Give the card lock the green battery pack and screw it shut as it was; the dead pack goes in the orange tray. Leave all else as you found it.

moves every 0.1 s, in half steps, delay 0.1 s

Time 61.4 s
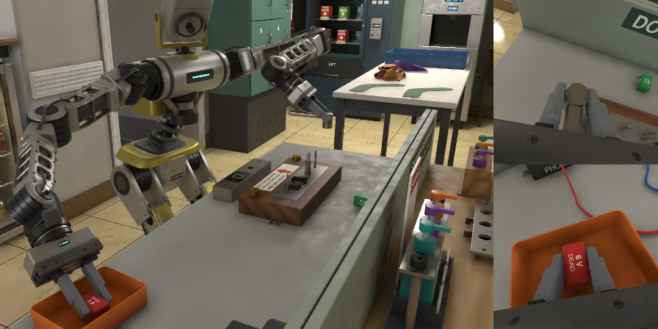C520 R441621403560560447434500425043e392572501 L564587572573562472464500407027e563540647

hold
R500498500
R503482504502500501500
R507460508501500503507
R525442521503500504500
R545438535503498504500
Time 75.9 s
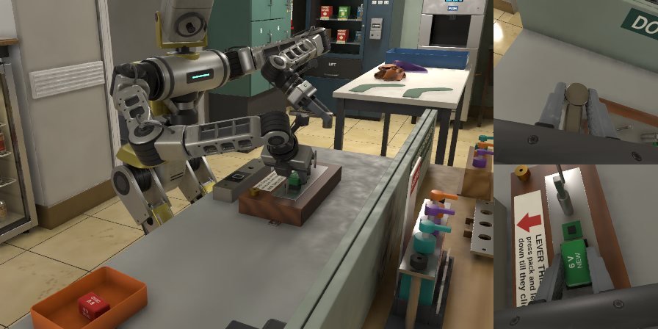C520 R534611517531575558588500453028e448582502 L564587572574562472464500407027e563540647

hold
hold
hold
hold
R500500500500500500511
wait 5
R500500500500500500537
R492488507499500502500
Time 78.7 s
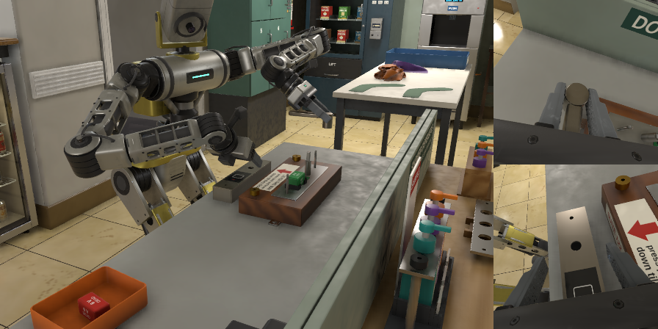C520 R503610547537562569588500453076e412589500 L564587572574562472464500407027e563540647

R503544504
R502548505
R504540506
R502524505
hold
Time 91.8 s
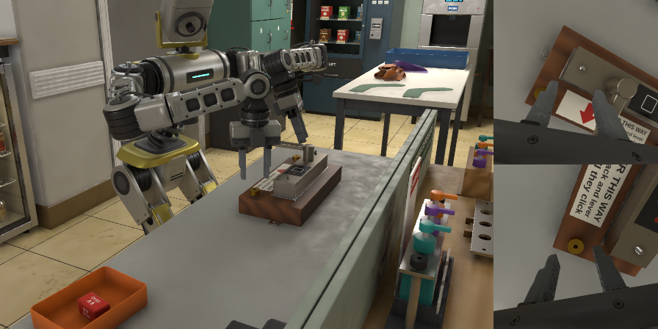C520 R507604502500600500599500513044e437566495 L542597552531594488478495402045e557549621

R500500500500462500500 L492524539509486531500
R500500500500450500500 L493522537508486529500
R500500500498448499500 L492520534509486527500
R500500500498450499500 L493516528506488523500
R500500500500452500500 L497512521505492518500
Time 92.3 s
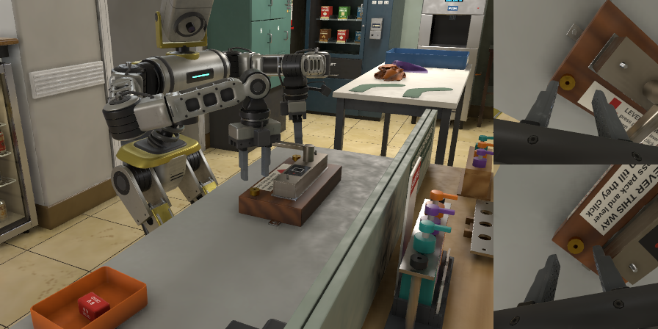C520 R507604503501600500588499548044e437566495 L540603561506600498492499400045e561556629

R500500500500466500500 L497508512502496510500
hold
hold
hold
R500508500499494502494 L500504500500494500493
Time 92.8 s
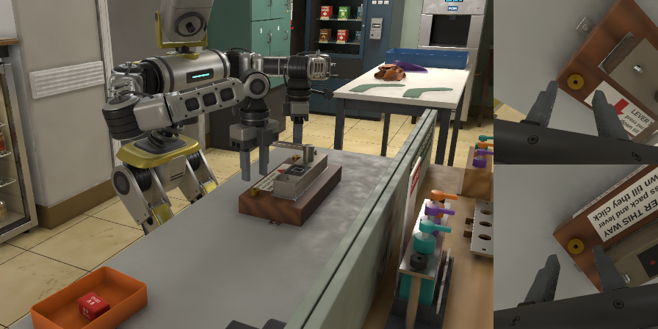C520 R507604502501600500577499564044e437566495 L539604563500600499495499400045e562558631

R500518500499488502500 L500508500500486500500
R500526500501486503500 L502514501502480501500
R497530501502488501500 L502518501503476499500
R499534502500492500500 L500520500501478498500
R500536500 L498522499498482499500
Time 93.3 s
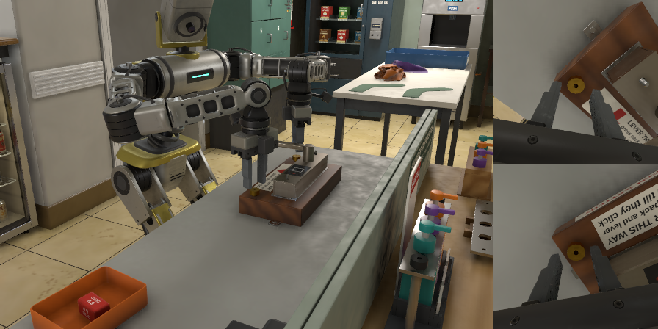C520 R507610503500600500570500571038e437567495 L540607563500600501511501401038e562559631

R500526500 L500530500
R500514500 L500536500
L500528500
L500514500
hold
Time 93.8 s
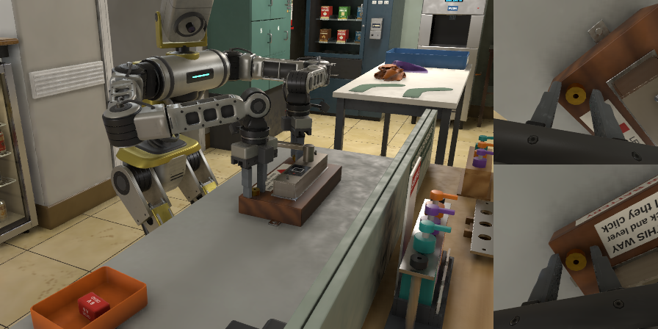C520 R507614503500600500569500572038e436570495 L539614563500600500517500401038e562563632

hold
R500500500500500500475 L500500500500500500475
hold
hold
hold
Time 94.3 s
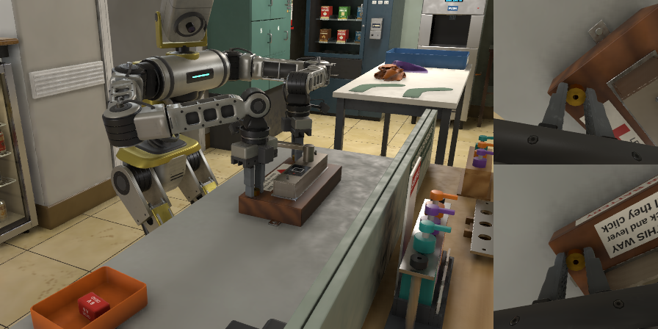C520 R507614503500600500569500572022e436570495 L540614563500600500517500401022e562563632

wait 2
R500474500500496500500 L500476500500494500500
R502446501500492500500 L501450498500488500500
R511426501500486500500 L504430493500480500500
R521426499500480500500e528452502 L508428488502474501500
R531448500500472500500e533456505 L510446485500470500500
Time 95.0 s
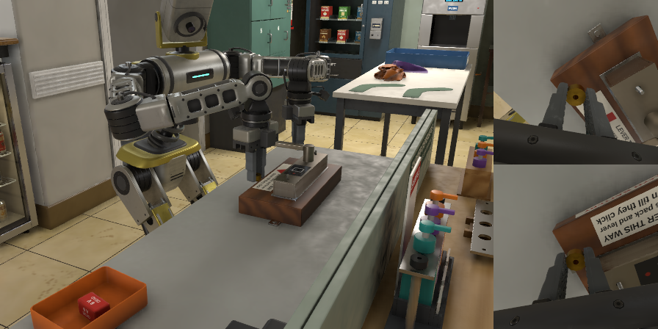C520 R508603503500600500564500577022e438566495 L540604562500600500527500404022e562559631

R539474501500466500500e540476509 L511472483500468500500
R547492501500462500500e548492515 L511490481500466500500
R551496501500462500500e549492518 L514494480500464500500
R551498501500464500500 L515496478498464499500
R547500501498466499500 L514498476498466499500
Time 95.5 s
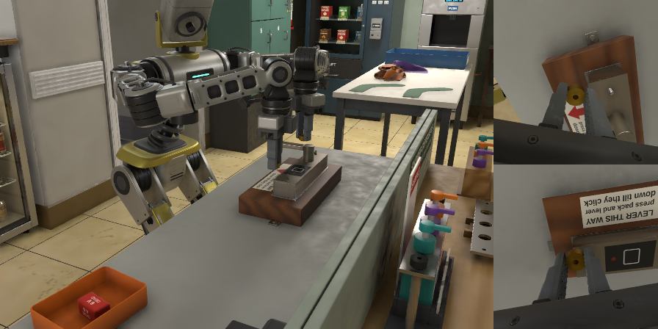C520 R520597503499600500536500593022e449559498 L543597558500600500556500417022e560555627

R534510499498476499500 L515500474500466500500
R521516499500486500500 L517498475500464500500
R509514500 L516498477500464500500
R502506501500498500500 L516498477498466499500
L513500478498468499500
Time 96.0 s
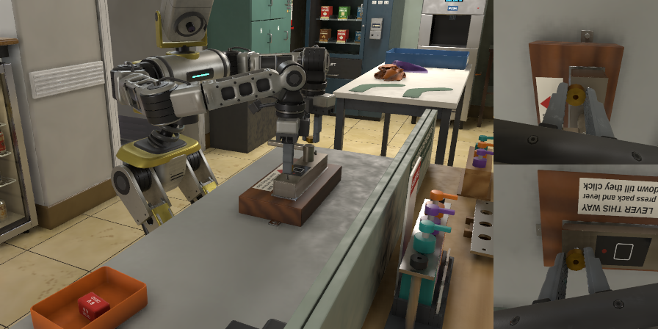C520 R527600503499600500521500598022e456559502 L547597551500600500579500439022e558554622

L512502479500470500500
L510510485500478500500
L507516490500488500500
L502514496
L501506498500498500500
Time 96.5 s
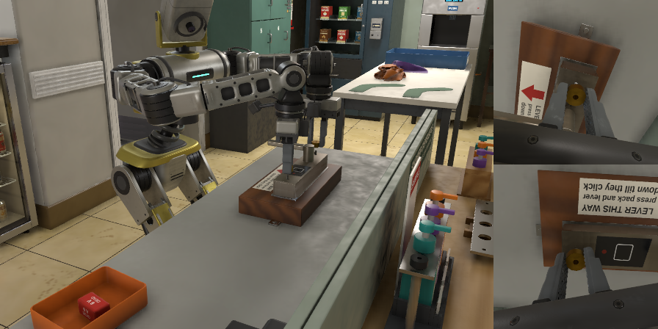C520 R526600503499600500520500598022e456559502 L550599547500600500590500456022e556554618

hold
hold
R500504500 L499504502
R501508498501500498500 L499508502
R501512498 L500510500
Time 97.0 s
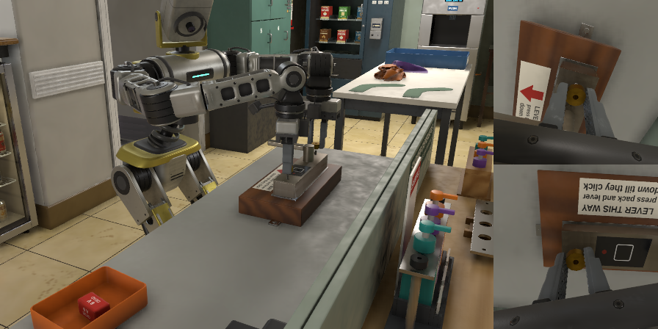C520 R526600503500600500521500598022e456559502 L550600547500600500590500457022e556555618

R500512500 L500512500
R500514500 L500514500
R501518498 L500516500
R500510500
R501506498
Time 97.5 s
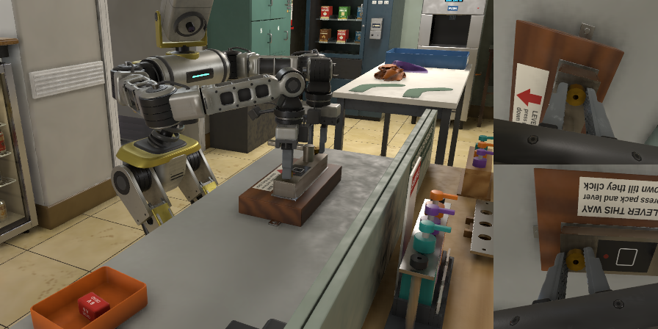C520 R526603503500600500520500598022e455561501 L550603547500600500590500457022e556556618

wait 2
R501506498500546500500 L500504500500546500500
R501506498500592500500 L500504500500592500500
R501506498500612500500 L500504500500612500500
R501506498500612500500 L500504500500614500500
R501506498500614500500 L500504500500614500500
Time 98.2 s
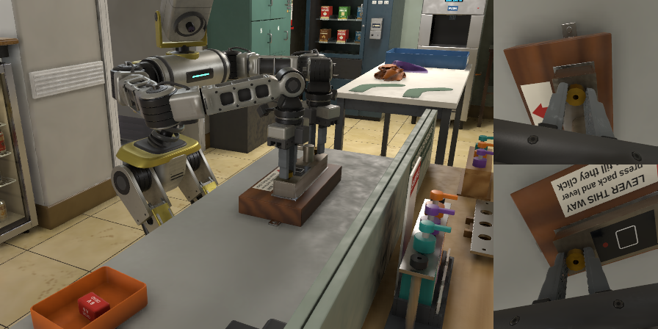C520 R526603503500600500567500575022e456561501 L550603547500600500557500418022e556556618

R501506498500614500500 L500504500503614499500
R501506498500614500500 L500504500503614499500
R501506498500614500500 L500504500500614500500
R501506498500614500500 L499504502502614501500
R499506497500614500500 L499504502503614499500
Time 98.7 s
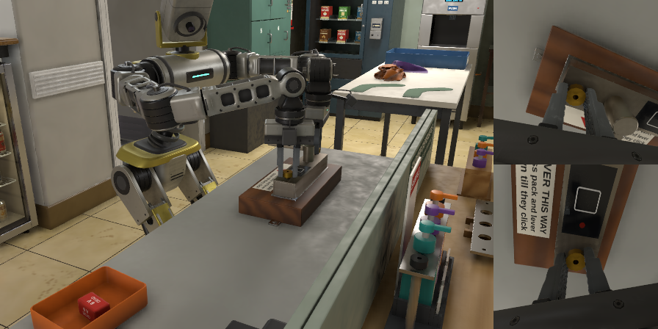C520 R527603503500600500598500482022e456562502 L550603547500600499458500409022e556556618

R499506497501614498500 L499504502503614499500
R499506497501614498500 L499504502503614499500
R499506497500614500500 L499504502503614499500
R499506497500614500500 L499504502503614499500
R499506497500614500500 L499504502503614499500
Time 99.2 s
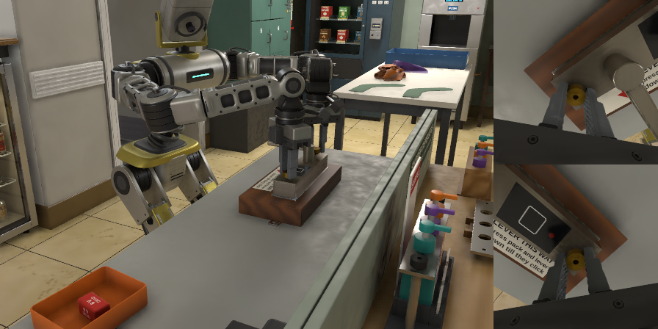C520 R527603503500600501535500406022e456563502 L550603547500600499401500489022e556556618

R499506497500614500500 L499504502503614499500
R498506499500614500500 L501504503503614499500
R498506499500614500500 L501504503503614499500
R498506499500614500500 L502504501502614501500
R498506499500614500500 L502504501502614501500
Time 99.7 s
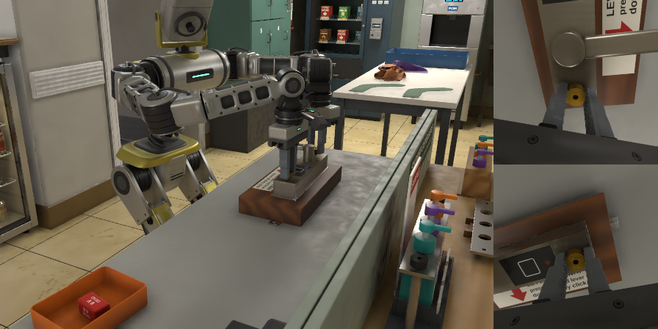C520 R527603503501600500438500422022e456565502 L550603547500600500439500579022e556556618

R500506500502614501500 L502504501501614498500
R500506500502614501500e496490498 L502504501501614498500
R500506500500614500500 L502504501503614499500
R500506500501614498500 L500504500503614499500
R500506500501614498500 L500504500503614499500
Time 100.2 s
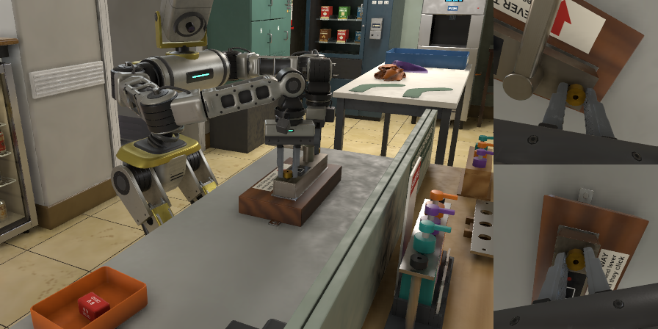C520 R526603503500600500401500513022e456564502 L550604547500600499537501593022e556557618

R500506500501614498500 L500504500503614499500
R500506500501614498500 L500504500503614499500
R500506500501606498500 L500504500503606499500
R501506498501568498500 L500504500501568498500
hold
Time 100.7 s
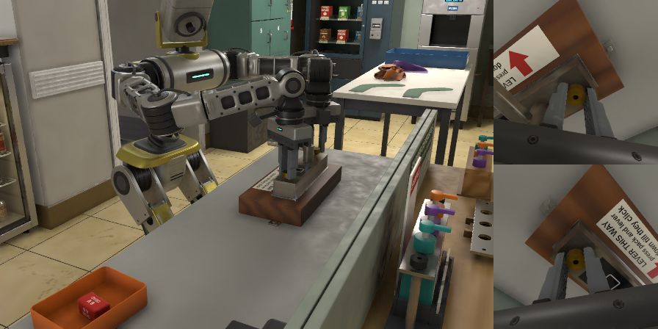C520 R526603503500600500459500591022e456565502 L550604547500600500598500518022e556557618

L500504500500506500500
R501506498500502500500
hold
hold
R500500500 L500500500
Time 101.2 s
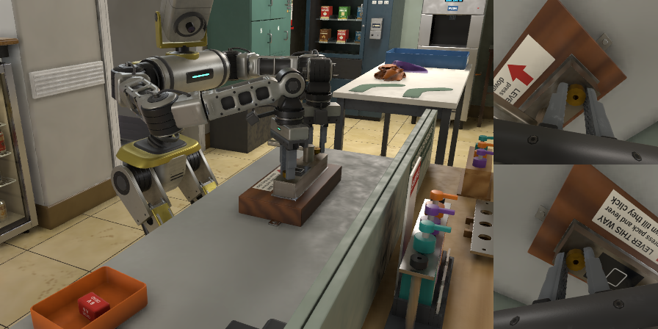C520 R526604503500600500469500595022e456565502 L550604547500600499600500506022e557557619

hold
hold
hold
R501502498500454500511 L500502500500454500511
R501504498500406500500 L500504500500408500500
R501504498500388500500 L500504500500388500500
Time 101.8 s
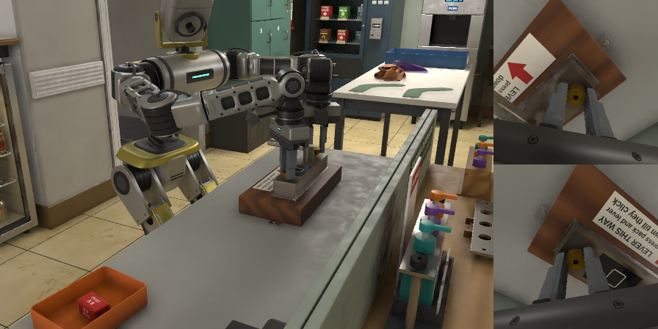C520 R526604503500600500458500591024e456565502 L550604547500600499598500519024e557557619

R500502500500386500500 L500502500500386500500
R500500500500386500500 L500500500500386500500
R502500501500386500500 L500500500500386500500
R502500501500386500500 L500498500500386500500
R499500502497386501500 L500498500498386499500
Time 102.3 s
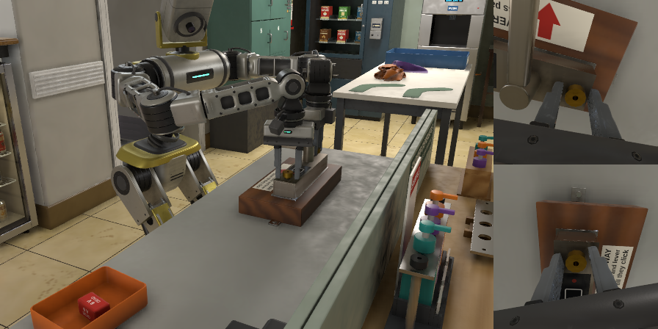C520 R527604502500600500400500510033e456564502 L550604547500600500534500594033e556557618

R500500500497386501500 L500500500498386499500
R500498500500386500500 L500500500500386500500
R500498500502386501500 L500500500499386502500
R500500500500386500500 L500500500498386499500
R500500500500386500500 L500500500498386499500
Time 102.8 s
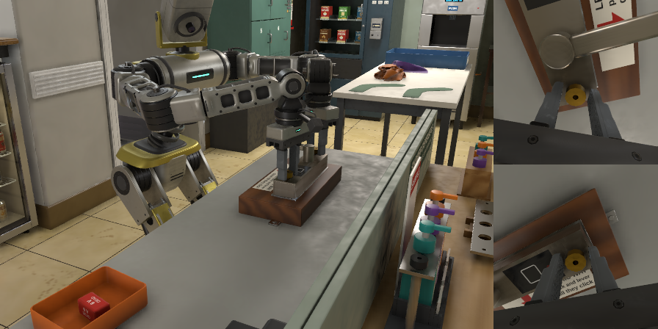C520 R526604503500600500442500419033e456563501 L550604547500600500436500577033e556557618

R500500500500386500500 L500500500500386500500
R500500500500386500500 L500500500500386500500
R500500500500386500500 L500500500500386500500
R500500500499386502500 L500500500498386499500
R500500500499386502500 L500500500498386499500
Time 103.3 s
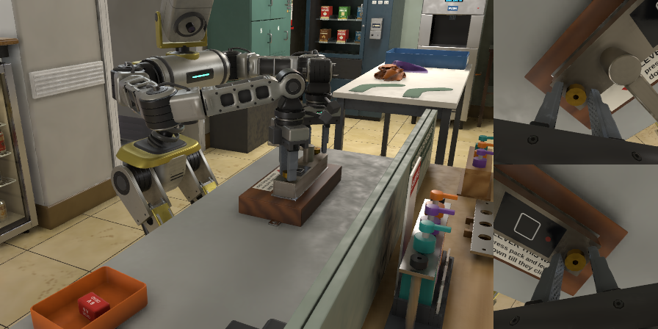C520 R527604503500600500541500409033e456562501 L550604547500600500402500483033e556557618

R500500500500386500500 L500500500500386500500
R500500500500386500500 L500500500500386500500
R500500500500386500500 L500500500500386500500
R500500500500386500500 L500500500498386499500
R500500500500386500500 L500500500498386499500
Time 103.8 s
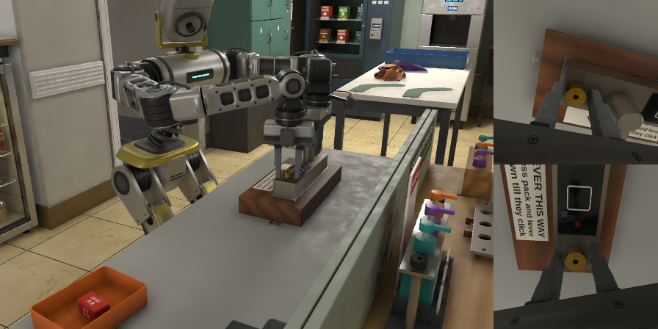C520 R527604503500600500599500490033e456561501 L550604547500600500466500406033e556557618

R500498500500402500480 L500500500500402500480
R500498500500478500500 L500500500500478500500
R500500500500562500500 L500500500500562500500
R500500500500606500500 L500500500500606500500
R500500500500614500500 L500500500502614501500
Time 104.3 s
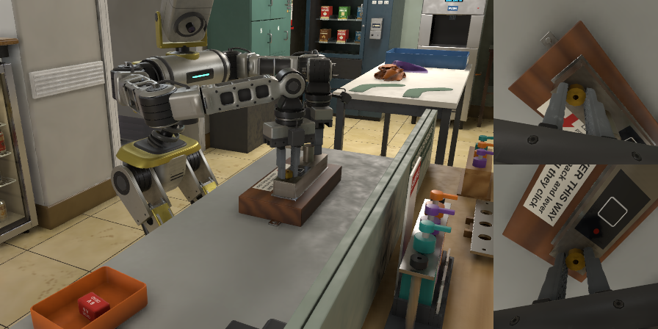C520 R527604503500600500596500529022e455561501 L550604547500600500505500400022e556557618

R500500500500614500500 L500500500502614501500
R500500500500614500500 L500500500500614500500
R500500500500614500500 L500500500500614500500
R501500498501614498500 L500500500502614501500
R501500498501614498500 L500500500503614499500
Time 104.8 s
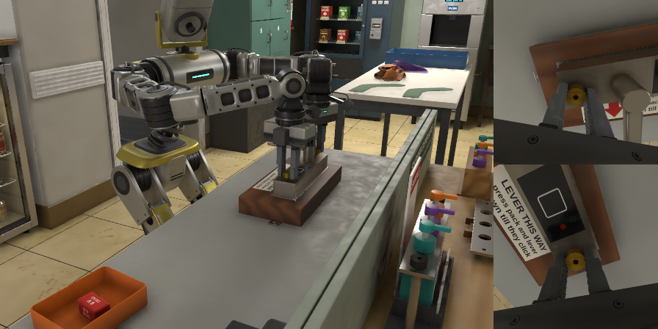C520 R526604503500600500573500432022e456561501 L550604547500600500416500446022e557557618

R501500498500616500500 L500500500501614498500
R501500498498616499500 L500500500501614498500
R501500498498614499500 L500500500501614498500
R501500498500614500500 L500500500501614498500
R501500498498614499500 L500500500501614498500
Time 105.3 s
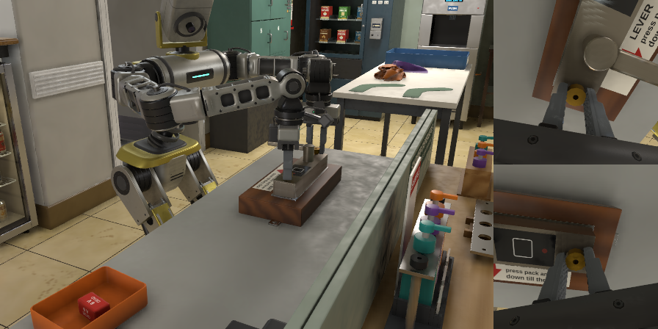C520 R526604503500600500477500403022e456562501 L550604547500600500411500545022e556557618

R501500498498614499500 L500500500501614498500
R501500498498614499500 L500500500501616498500
R501500498498614499500 L500500500501616498500
R501500498498614499500 L500500500501614498500
R501500498498614499500 L500500500503614499500
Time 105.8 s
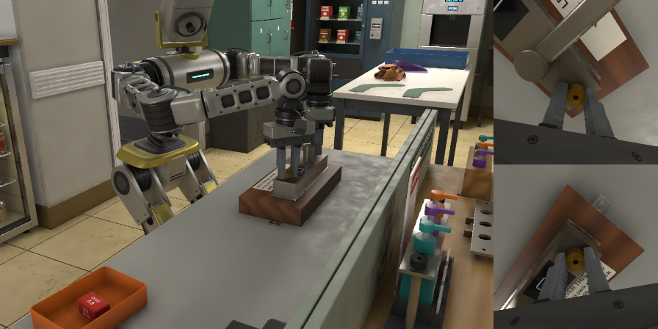C520 R526604503500600500404500471022e456563502 L550604547500600500495500600022e556557618

R501500498501614498500 L500500500503614499500
R501500498501614498500 L500500500501614498500
R501500498498614499500 L500500500500614500500
R501500498498614499500 L500500500503614499500
R501500498500608500500 L500500500501606498500
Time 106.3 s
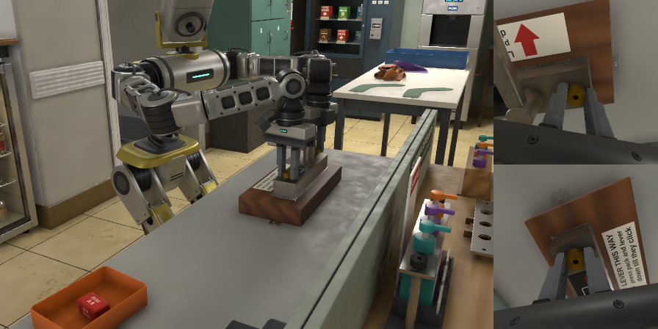C520 R527604503500600500426500568022e456565502 L550604547500600500584500554022e557557619

R499500497500568500500 L500500500500568500500
R499500497498526499500
L500500500501504498500
hold
R501500498498492499511 L500500500500492500511
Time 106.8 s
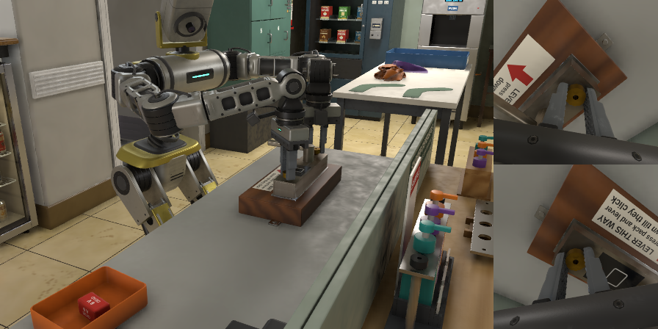C520 R527604503500600500470500595022e457566502 L550604547500600500600500506022e556557618

R501500498500454500500 L500500500500454500500
R500500500500410500500 L500500500500412500500
R500500500500390500500 L500500500500390500500
R500500500498386499500 L500500500500386500500
R500500500500386500500 L500500500500386500500
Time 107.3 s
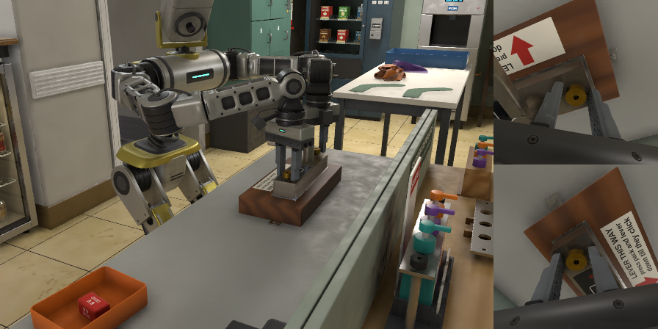C520 R527604503500600500425500566033e456565502 L550604547500600500583500556033e556557618

R499500502500386500500 L500500500500386500500
R500500500500386500500 L500500500500386500500
R500500500500386500500 L500500500500386500500
R500500500500386500500 L500500500498386499500
R500500500500386500500 L500500500498386499500
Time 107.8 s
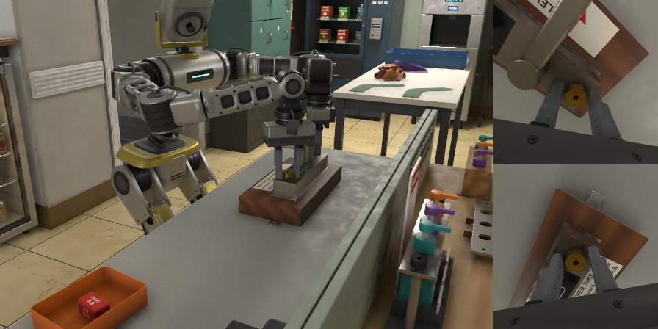C520 R527604503500600500405500469033e456563502 L550604547500600500493500600033e556557618

R500500500500386500500 L500498500500386500500
R500500500500386500500 L500500500500386500500
R500500500498386499500 L500500500500386500500
R500500500498386499500 L500500500498386499500
R500500500499386502500 L500500500498386499500
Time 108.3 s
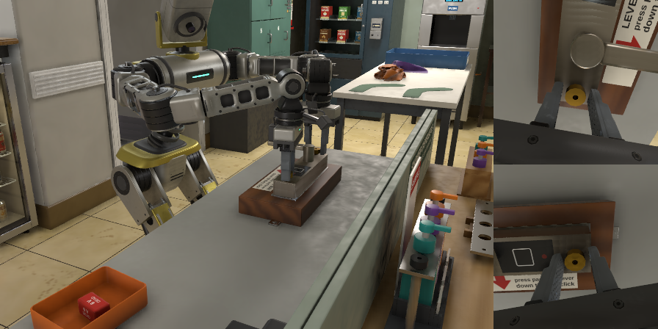C520 R526604503500600500480500402033e456562501 L550604547500600500410500544033e556557618

R500500500499386502500 L500500500500386500500
R500498500500386500500 L502500501500386500500
R500498500500386500500 L500500500500386500500
R500500500500386500500 L500500500498386499500
R500502500499386502500 L500500500498386499500
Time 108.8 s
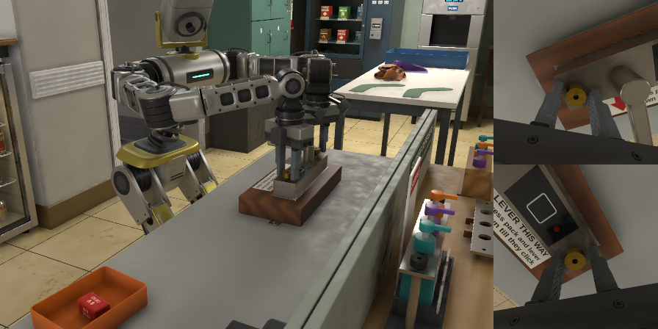C520 R526604502500600500574500433033e455561501 L550604547500600500417500444033e556557618

R500500500499386502500 L500500500500386500500
R500500500500386500500 L500500500499386502500
R500500500500386500500 L500500500500386500500
R500500500500402500480 L499500502500402500480
R500500500500478500500 L500500500500480500500
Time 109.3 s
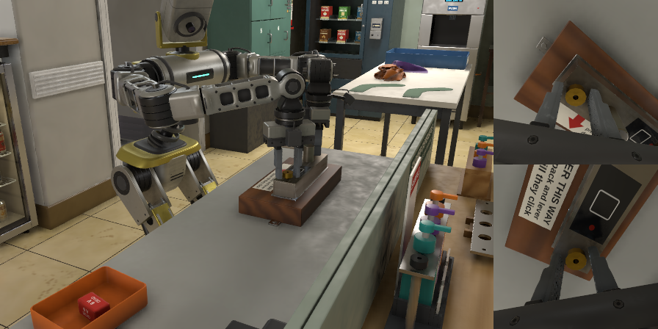C520 R526604503500600500595500531033e455561501 L550604547500600500507500400033e556557618

R500500500500562500500 L500500500500562500500
R500500500500606500500 L500500500500604500500
R500500500500614500500 L500500500500614500500
R500500500500614500500 L499500502500616500500
R500500500500614500500 L499500502500614500500
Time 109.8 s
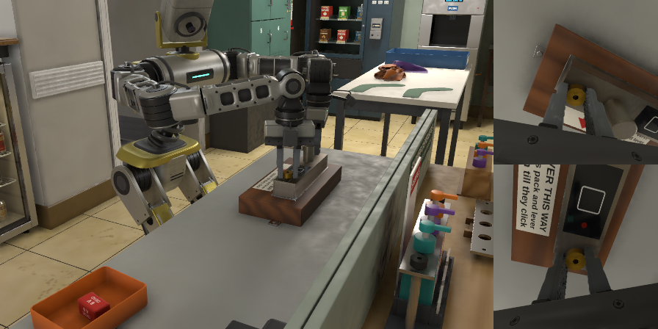C520 R526604503500600500599500488023e455561501 L550604547500600500464500407022e556557618

R500500500501614498500 L499500502500614500500
R500500500501614498500 L499500502501614498500
R501500498501614498500 L499500502501614498500
R501500498500614500500 L499500502503614499500
R501500498500616500500 L499500502503614499500
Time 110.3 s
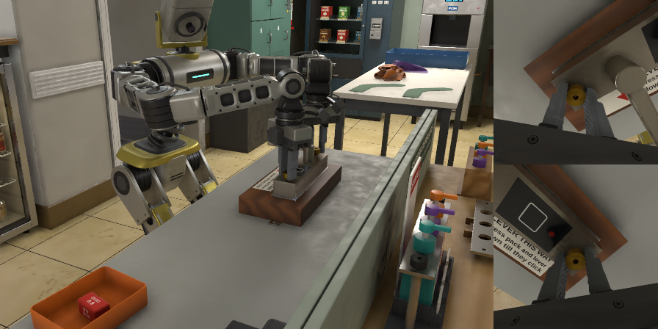C520 R526604503500600500539500408023e456562501 L550604547500600499401500485022e557557619

R501500498500616500500 L499500502503614499500
R501500498498614499500 L499500502503614499500
R501500498498614499500 L499500502503614499500
R501500498498614499500 L501500503501614498500
R501500498498614499500 L502500501501614498500
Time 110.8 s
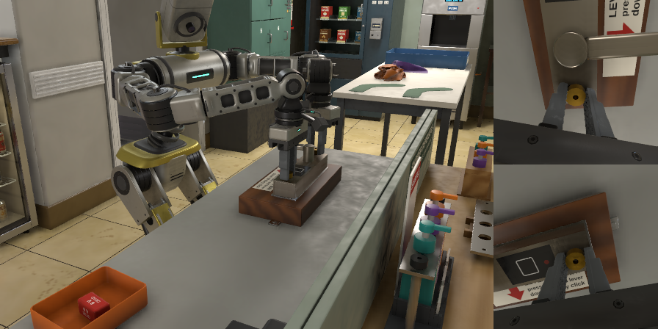C520 R526604503500600500440500420023e456563501 L550604547500600500437500578022e556557618

R501500498498614499500 L502500501503614499500
R501500498500614500500 L500500500501614498500
R501500498500614500500 L500500500501614498500
R501500498500614500500 L500500500503614499500
R501500498498614499500 L500500500503616499500
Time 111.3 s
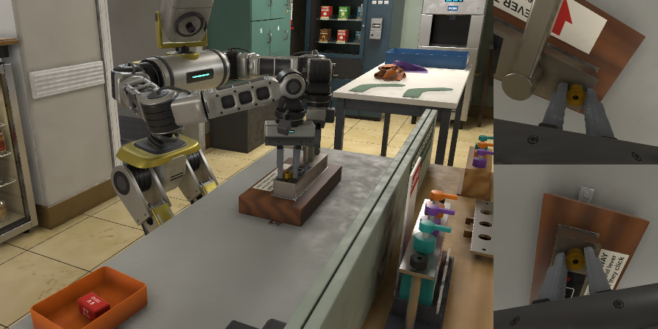C520 R527604503500600500401500512023e456564502 L550604547500600500536500593022e557557618

R499500497498616499500 L500500500503616499500
R499500497501616498500 L500500500502614501500
R501500498501606498500 L500500500501606498500
R501500498500568500500 L500500500501568498500
hold
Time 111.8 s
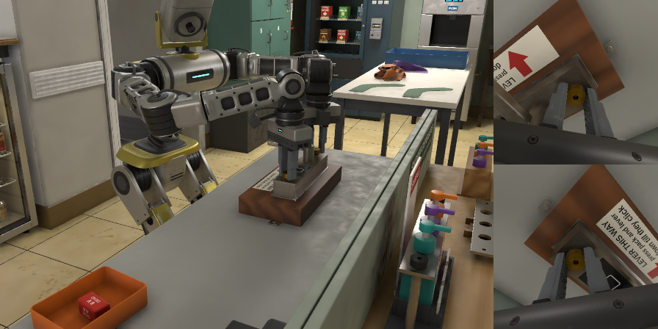C520 R526604503500600500459500591022e456565502 L550604547500600500598500518022e557557619

R501500498
hold
R500500500500500500500
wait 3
R501500498500452500511 L500500500500454500511
R501500498500406500500 L500500500500408500500
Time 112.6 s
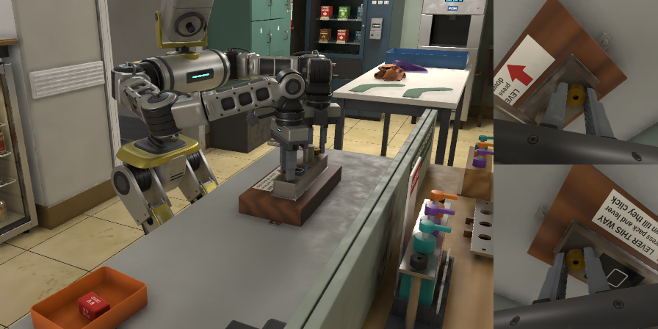C520 R526604503500600500470500595022e456566502 L550604547500600500600500507022e557557619

R501500498500388500500 L500500500500388500500
R500500500500386500500 L500500500500386500500
R500500500500386500500 L500500500500386500500
R499500502500386500500 L500500500500386500500
R500500500498386499500 L500500500500386500500
